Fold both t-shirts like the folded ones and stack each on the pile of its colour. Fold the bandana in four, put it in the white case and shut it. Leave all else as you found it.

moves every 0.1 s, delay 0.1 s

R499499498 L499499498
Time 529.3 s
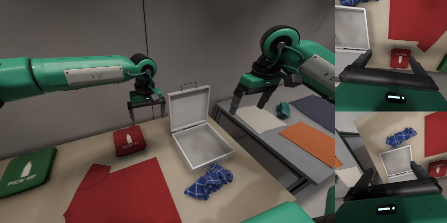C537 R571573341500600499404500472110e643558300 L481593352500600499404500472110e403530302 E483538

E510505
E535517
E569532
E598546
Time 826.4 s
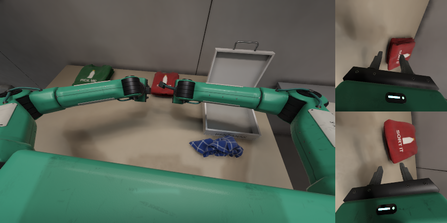C555 R510638373486577563514439578050e605586310 L472638376514578561510438578050e375589316 E508555

hold
hold
hold
hold
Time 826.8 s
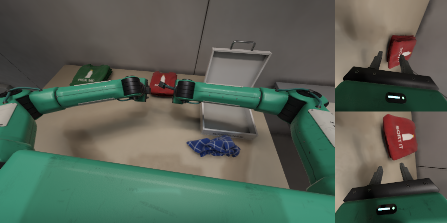C555 R511638373487577563514439578050e606586310 L473638376514578561510438578050e376589315 E508555

hold
R501500503499500501500 L502500504499500499500
R499501508497500501500 L503501510497500498500
R498504514496500502500 L504503516495501498500
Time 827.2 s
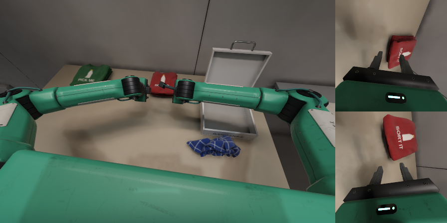C555 R511638374486577562514439578050e606586310 L473638377514578560510438578050e376589316 E508555

R498506519495501502500 L505506520494501497500
R499509520494501502500 L505508521493500497500
R499510519495500502500 L505510521494500497500
R500512518496500502500 L504512520495501498500e513500510
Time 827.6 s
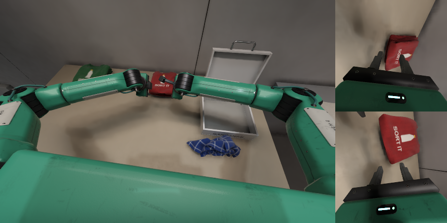C555 R510641381485581557517446582050e602586312 L475641385518583553508445583050e380590318 E508555

R500514517496500501500 L504515518496501499500
R501517515496500500500 L503516516496500500500
R501519513497500500500 L503519513497500500500
R501518511 L502518511498500500500
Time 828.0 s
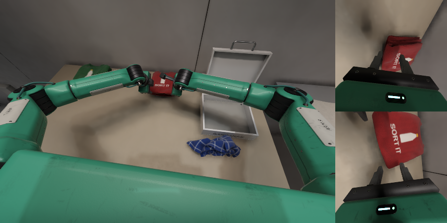C555 R510647389484584551517451586050e597587313 L476648394520586547508451587050e385590321 E508555

R501516508499500501500 L501517508
R501512505 L501512505500500501500
R501509502 L501509502
L502504500500500500500
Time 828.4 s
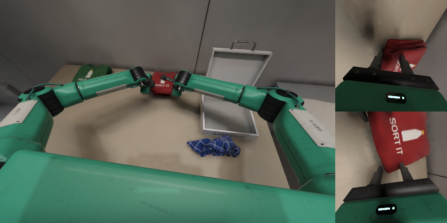C555 R510655393483585549518454587050e594590313 L477655398519587545508453588050e389593322 E508555

R501500499 L501501499
hold
hold
R501500500500500500495 L500500499500500500495
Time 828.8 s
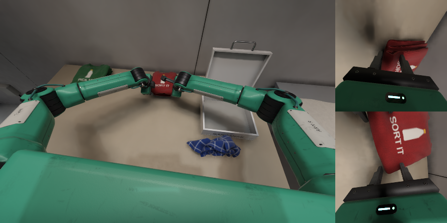C555 R510656394483585549518453587050e594591313 L477656398519587545508453588050e389594322 E508555

R501501500500500500490 L500501499500500500490
R500502499 L501501499
R500501499500499500495 L501500499500500500495
R501500499 L501500499
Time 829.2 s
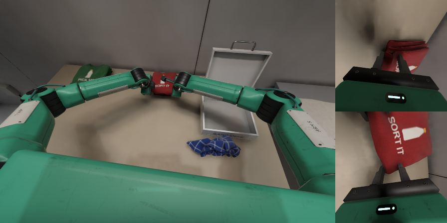C555 R510657394483585549518454587035e593591313 L477657398519587545508453588035e390594322 E508555

R501500499500500500495 L500500499500500500495
R501501499 L501501499
R501501499500500500495 L500501500500500500495
hold
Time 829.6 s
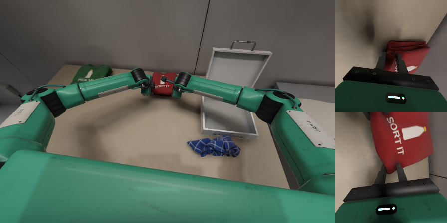C555 R510658394483585549517454587025e593591313 L477658398520587545508453588026e390595322 E508555

R501500500500500500495 L500500499500500501494
R501501500 L501501499
R500501499500500500495 L501501499500500500495
R500501499 L500502498
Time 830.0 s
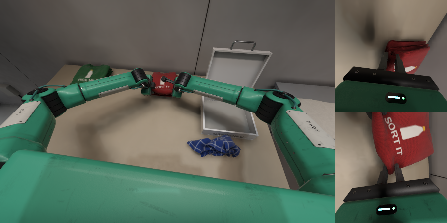C555 R510658394483585549517454587016e593592313 L477658399519587545508453588017e390595323 E508555

R500501498500500500494 L500503497500500500494
R500501497
R500502497 L501504496
hold
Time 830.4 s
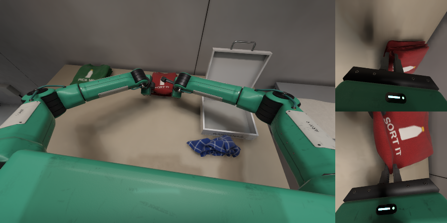C555 R510658394483585549517453587012e593592313 L477658399519587546508452587013e390595322 E508555

hold
R501502498500500500496 L500504497499500500494
hold
L501505497
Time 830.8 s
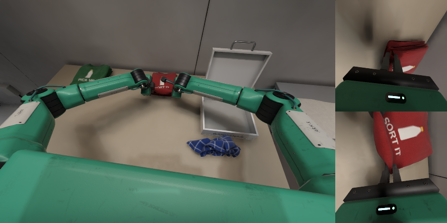C555 R510658394483585550517453586010e593592313 L477658398520586546508452587011e389595322 E508555

R500502498
R500502498499500500495 L501505497498500501495
hold
hold
hold
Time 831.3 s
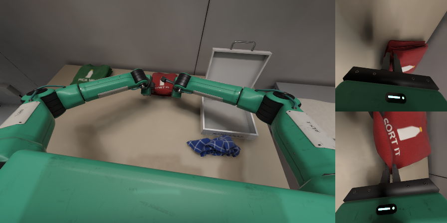C555 R510658394482585550517453586008e593592314 L477657398519587546508452587009e389595323 E508555

hold
hold
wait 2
R501497500 L501499500
R501489501 L501491502e501492504
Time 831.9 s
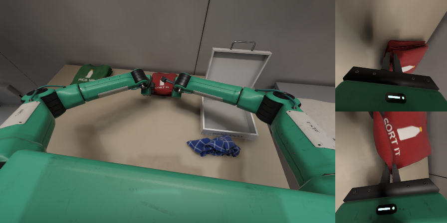C555 R510658394482585550517453586008e593592314 L477657398519587546508452587009e389595323 E508555

R501479504 L501480504
R501469505 L501469506
R502465507 L502464508
R503466510 L503465510
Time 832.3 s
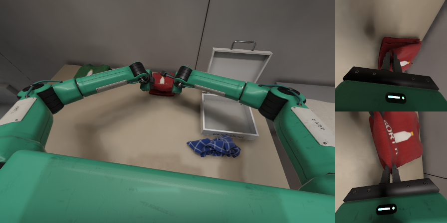C555 R510648395483585549517453587007e594588314 L477648400519587545508453588008e389591323 E508555

R503468515499500500500 L503468514499500500500
R503470517 L502470516
R503471518499499500500 L502470518e511484512
R503471518 L502471518499499500500
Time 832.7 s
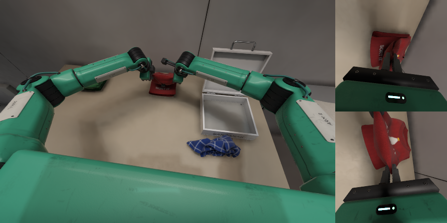C555 R511635402482586548517454587007e593581316 L478635406519588544508454588008e391586327 E508555

R503471518 L503471518
R504471518499500500500 L503471518
R504471519 L502472519499500500500
R504473520499500500500 L503472519
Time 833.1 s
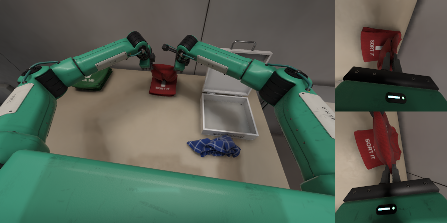C555 R512623411482587547516456588007e589574319 L479623415519588543507455589008e396579331 E508555

R504474521499499500500 L503473520499499501500
R504474521499499500500 L503473521499499501500
R505474522499500500500 L503474521499500500500
R504475522499500501500 L503475522499500500500
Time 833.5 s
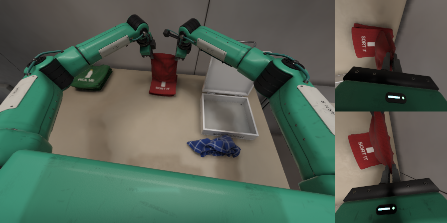C555 R514613420482588545515458589007e583567322 L480612424518589541507457590008e403573335 E508555

R504476523 L503476523
R504477524499500500500 L503477524499500500500
R504480523 L503480522
R503483519 L503483519
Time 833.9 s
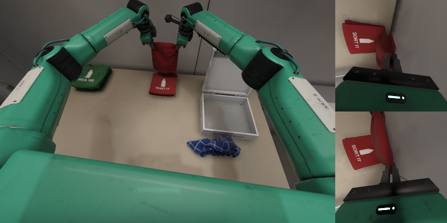C555 R515603431481588543515459590007e571561324 L481603435518590539507459591008e413567339 E508555

R503487514 L502487514
R503491507 L502490509500500501500
R502496501 L501494504
hold
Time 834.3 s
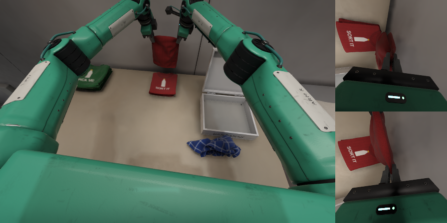C555 R516598438481588543515459590007e555555324 L482598441518590539508459591008e421563341 E508555

hold
R501499495500500500500
hold
hold
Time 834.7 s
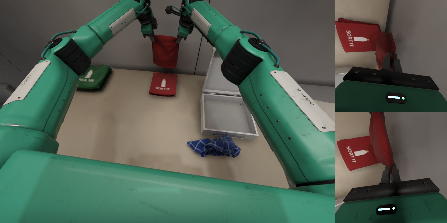C555 R516599438481588543515459590007e552555324 L482598441518590539508459591008e422562342 E508555

hold
hold
hold
hold
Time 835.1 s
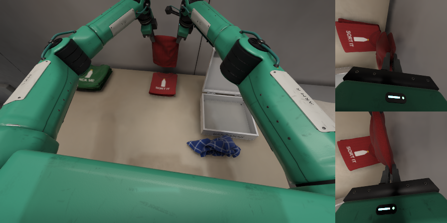C555 R516599438481588543515459590007e552555324 L482598441518590539508459591008e422562342 E508555

hold
hold
hold
hold
hold
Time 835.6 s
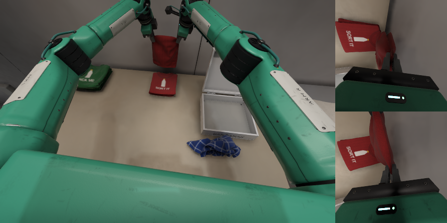C555 R516599438481588543515459590007e552555324 L482598441518590539508459591008e422562342 E508555

hold
R504503498501500500500 L501504502501500499500
R505509501503501500500 L502510505503500499500
R505517502505501499500 L502518505506499499500
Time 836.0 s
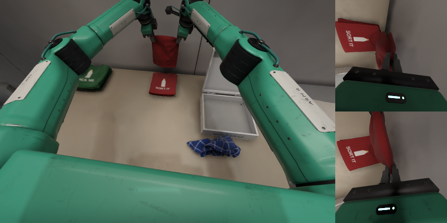C555 R516599439481588543515459590007e551555324 L482599442518590539508459591008e422563342 E508555

R506523500507501499500 L502522503507499500500
R504524495508501500500 L500524497507499500500
R502523488507501500500 L499523491507500499500
R500519481506500500500 L498520483506500499500
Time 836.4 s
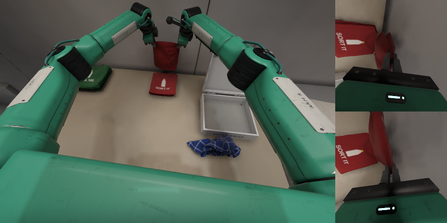C555 R517609440483584551516451586007e562562324 L483608443518586547506451587008e419569340 E508555

R498515477505500500500 L497516478505500499500
R498514475505500500500 L497514476505500500500
R498514475504501500500 L497514475504500500500
R499515476504501500500 L498515476504499500500
